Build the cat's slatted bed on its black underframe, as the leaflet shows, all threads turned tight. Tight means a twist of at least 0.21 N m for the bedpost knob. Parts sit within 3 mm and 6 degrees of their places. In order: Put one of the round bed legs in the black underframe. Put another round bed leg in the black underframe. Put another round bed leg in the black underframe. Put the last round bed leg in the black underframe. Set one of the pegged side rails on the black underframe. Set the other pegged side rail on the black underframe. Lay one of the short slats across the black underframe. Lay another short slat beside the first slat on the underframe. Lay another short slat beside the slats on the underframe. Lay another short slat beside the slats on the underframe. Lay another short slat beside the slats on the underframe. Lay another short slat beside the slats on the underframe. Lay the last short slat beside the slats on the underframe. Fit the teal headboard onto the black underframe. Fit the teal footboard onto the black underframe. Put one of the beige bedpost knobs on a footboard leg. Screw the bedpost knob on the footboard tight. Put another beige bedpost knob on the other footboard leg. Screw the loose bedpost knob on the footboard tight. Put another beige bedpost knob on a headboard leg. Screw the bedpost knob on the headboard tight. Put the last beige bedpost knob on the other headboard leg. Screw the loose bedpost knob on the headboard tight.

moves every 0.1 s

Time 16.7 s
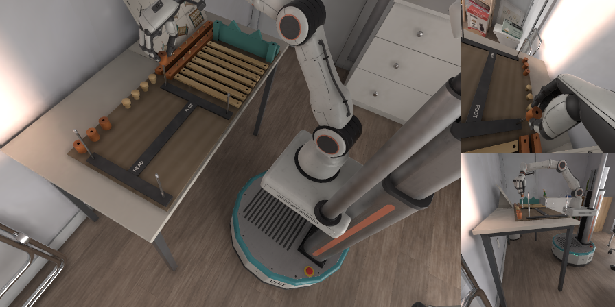C558 R449666460500600499413500450023t521543676i534588677m509587677r485561580l469559572e553596413

R499504500498500500500
R500504500
R500504500499500501500
R500504499
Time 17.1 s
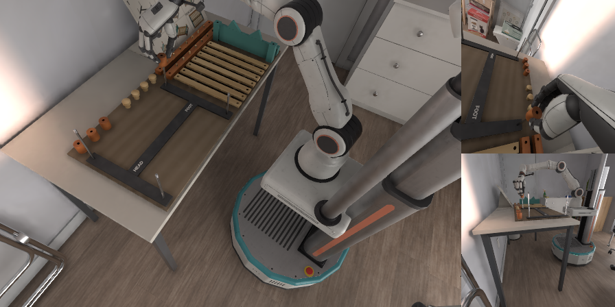C558 R449668460500600497413499450023t521543676i534588677m509587677r485561580l469559572e552597414

R501502500
hold
hold
hold
hold
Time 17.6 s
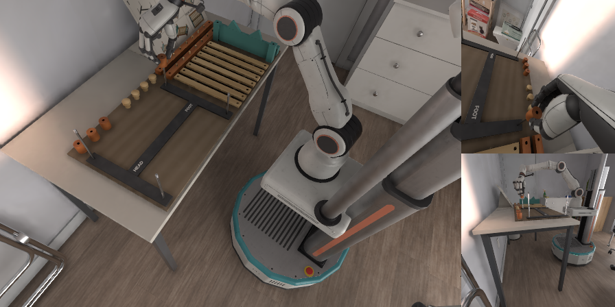C558 R449669460500600497413499450023t521543676i534588677m509587677r485561580l469559572e552597415

R501510500499500499500t503525492i498488496m499489495r500501499
R501521500498500499500t503520494i498490497m499491496
R500528501495500497500t502516496i498492498m499493497
R500527502492500496500t502514496i499493498m500494497
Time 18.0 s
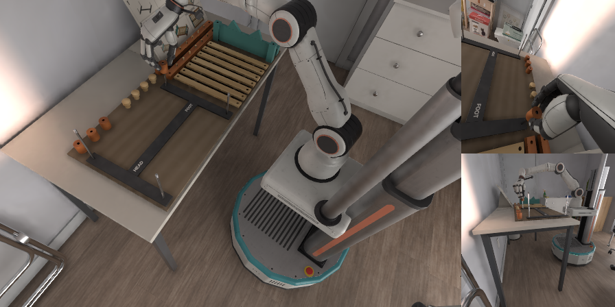C558 R449678460504600492413499450024t522543676i533589678m508587677r486561579l469559572e550600417

R499527503489500494500t501512497i499493498m500494498
R499526503488500494500t501511497i499494498m500495498
R500529502491500496500t501510497
R500531501494500497500t501509498m500496499
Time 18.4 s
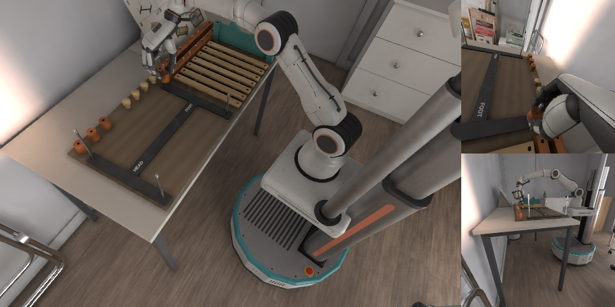C558 R449690461512597478413499450025t522542676i534588678m508587677r486561579l469559572e543614425

R500525500i499495498
R501516500m500497499
R501507500
Rt500509498
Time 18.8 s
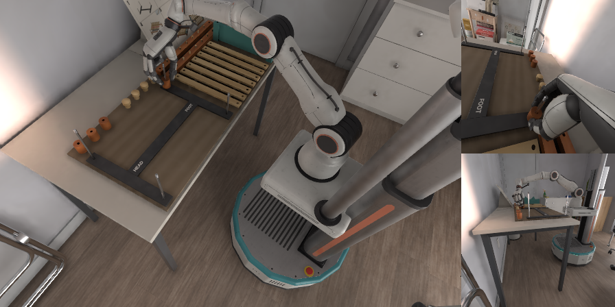C558 R448696461513596476413499450025t522542676i534589677m508587677r486561579l469559572e541618427

R501500500i499495499
hold
hold
R501499499t500504499i500498499m500499500
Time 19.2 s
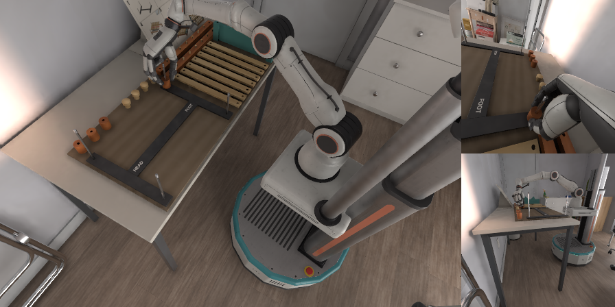C558 R448696461513596476413499450025t522542676i534589678m508587677r486561579l469559572e541618427

R501498499t501500500i500500499m500499500
Rt500499500i500501500m500501500
Rt500499500i500502500m500502500
Rt500498500i500502500m500503500
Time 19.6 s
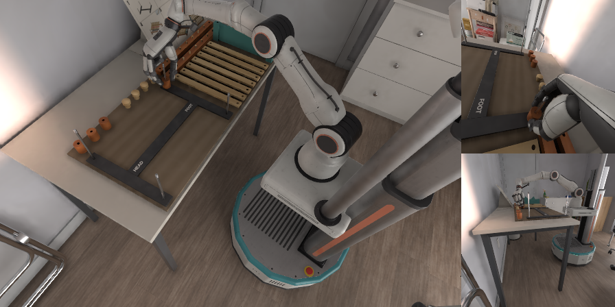C558 R448696461513596476413499450029t522540677i534591677m508589677r486561579l469559572e541618427

Rt500497500i500503500m500503500
Rt500496500i500505500m500506500r500498505l501498504
Ri500504501m500506501l500498504
R501497501t499499500i500503501m501505501r500497509l501497508
